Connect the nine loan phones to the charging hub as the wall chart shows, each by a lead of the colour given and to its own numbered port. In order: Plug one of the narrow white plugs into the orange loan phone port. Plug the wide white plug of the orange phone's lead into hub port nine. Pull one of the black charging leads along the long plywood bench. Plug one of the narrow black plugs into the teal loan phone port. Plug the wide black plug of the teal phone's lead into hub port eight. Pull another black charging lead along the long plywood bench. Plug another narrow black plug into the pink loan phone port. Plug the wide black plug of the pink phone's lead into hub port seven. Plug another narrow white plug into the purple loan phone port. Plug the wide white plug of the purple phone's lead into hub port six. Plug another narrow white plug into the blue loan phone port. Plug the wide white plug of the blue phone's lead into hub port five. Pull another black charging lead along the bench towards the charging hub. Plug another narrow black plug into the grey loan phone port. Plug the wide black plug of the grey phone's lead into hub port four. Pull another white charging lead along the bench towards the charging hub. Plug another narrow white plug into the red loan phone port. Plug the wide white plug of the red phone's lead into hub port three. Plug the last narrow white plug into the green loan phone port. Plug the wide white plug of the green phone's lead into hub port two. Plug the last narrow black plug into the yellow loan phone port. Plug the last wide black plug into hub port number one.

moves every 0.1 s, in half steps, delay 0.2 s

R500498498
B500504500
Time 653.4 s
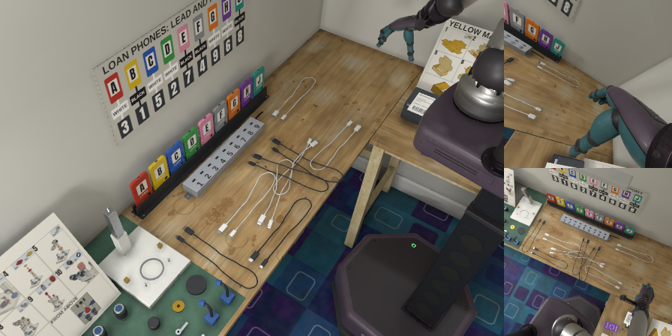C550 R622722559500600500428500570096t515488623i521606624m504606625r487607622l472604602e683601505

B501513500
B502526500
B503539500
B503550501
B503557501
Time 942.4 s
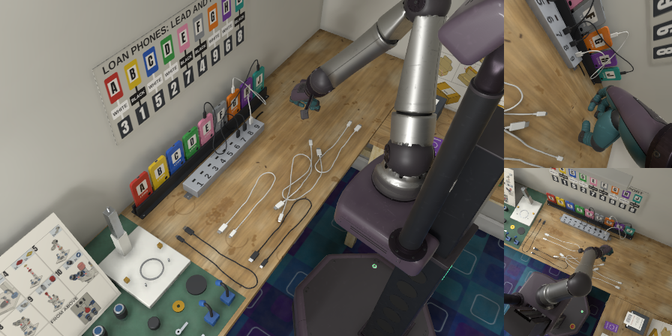C550 R553760532542587527423519562010t518529606i518565608m506543574r490540566l479539560e603637482

R547506513494582511500
R547506513496582511500
R545508514498582513500
R545510512500582512500
R543510512503582514500
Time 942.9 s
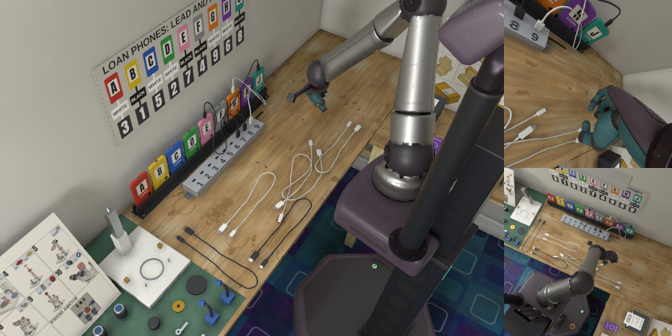C550 R563761534541591496469518593010t518529606i518565608m506543574r490540566l479539560e602639485

R543510512505582513500
R543510512507582513500
R541512512506584511500
R541514512508584509500
R539514513510582508500
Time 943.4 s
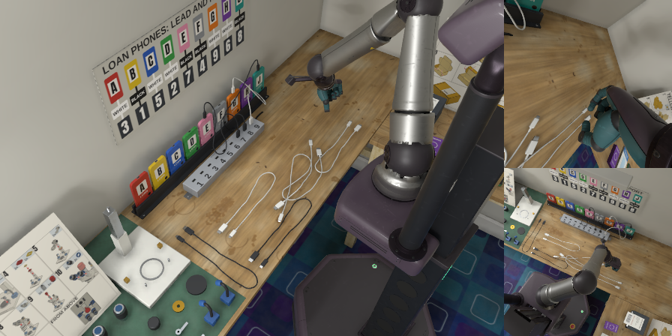C550 R571764536524595478524516596010t518529606i518565608m506543574r490540566l479539560e601641488

R539516511511582506500
R538516509513582506500
R538518509513582504500
R536518509515582501500
R535520512514582499500
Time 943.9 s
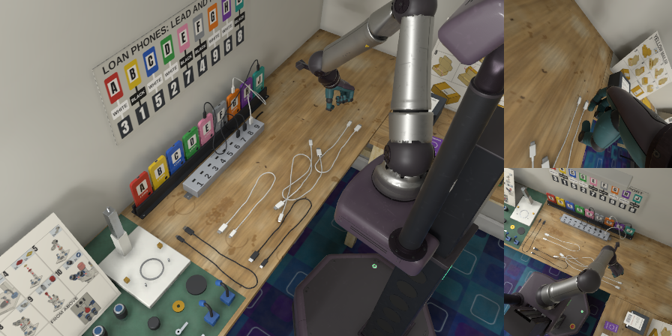C550 R578767539505597477573512568010t518529606i518565608m506543574r490540566l479539560e601645492

R534520510514582499500
R534522510514582497500
R534524510513582495500
R534526510513582493500
R532528510513582491500
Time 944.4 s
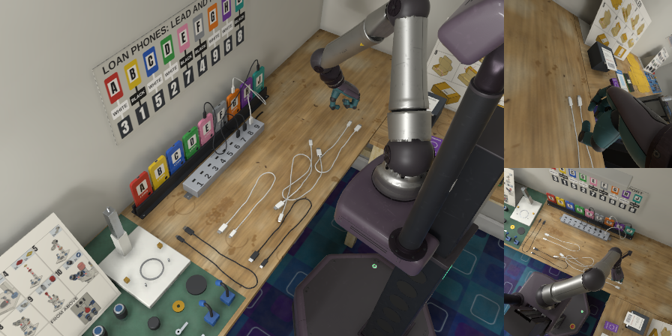C550 R584771542494599487598508517010t518529606i518565608m506543574r490540566l479539560e599650498

R532530510512582490500
R531536510510580490500
R531544510506564489500
R529550511502544491500
R520540506501524494500
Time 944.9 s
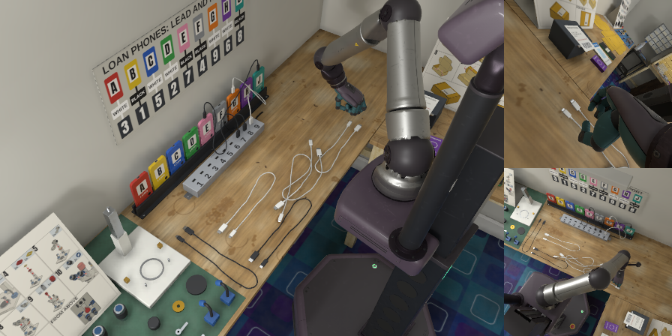C550 R591778545497600499592503461010t518529606i518565608m506543574r490540566l479539560e598658505

hold
hold
hold
hold
hold
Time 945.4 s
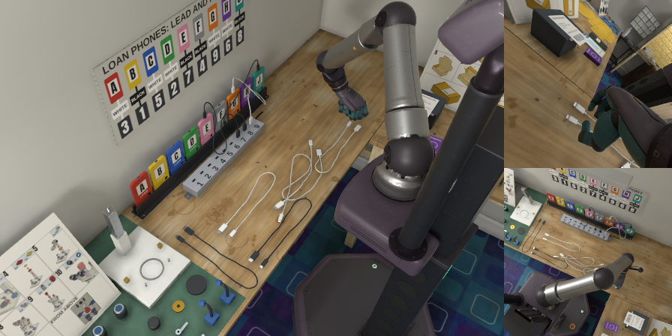C550 R594784546500600499585500448010t518529606i518565608m506543574r490540566l479539560e598666510

hold
R500524502
R501546504
R501558504500498500500
R500552502
R500538500
R500526498
R498514500
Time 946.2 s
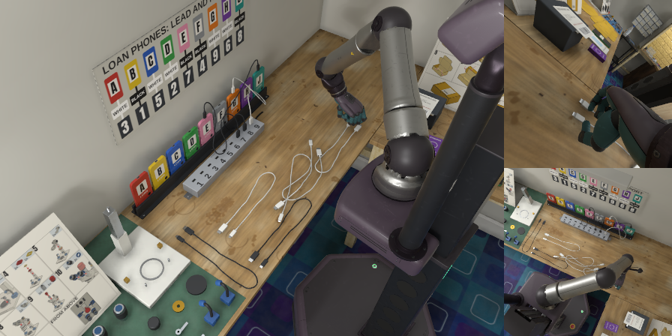C550 R594792547500600499586499448010t518529606i518565608m506543574r490540566l479539560e597671513

R494506503
R485500509
R474500513
R468500516
R467498517
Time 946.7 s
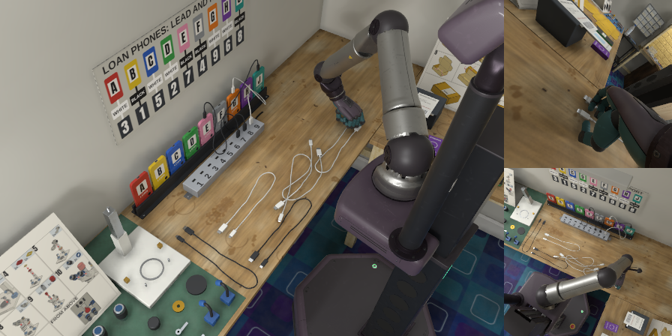C550 R593795547500600499586500449010t518529606i518565608m506543574r490540566l479539560e596674514

R476498513
hold
R502502498
R509504494
R511506492
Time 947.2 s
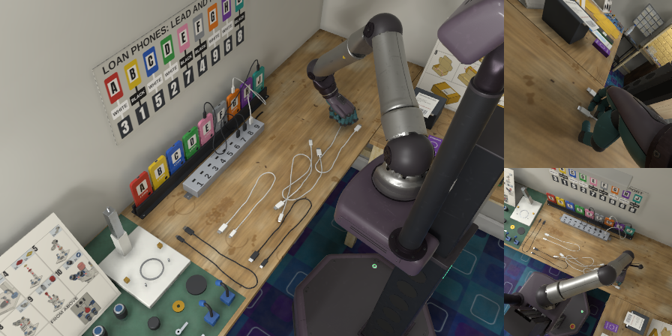C550 R587795550500600499586499449010t518529606i518565608m506543574r490540566l479539560e594677515

R507508495
hold
R502504498
Ri499500500
hold
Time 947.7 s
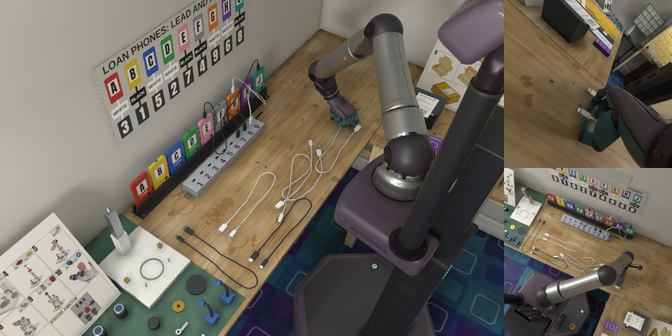C550 R589797550500600499586500449010t518529606i518565608m506543574r490540566l479539560e594677515

hold
Rt500505500i500496500
hold
Ri500496500
Ri500496501
Rt500501500i500496501
Rt500497500i501496500
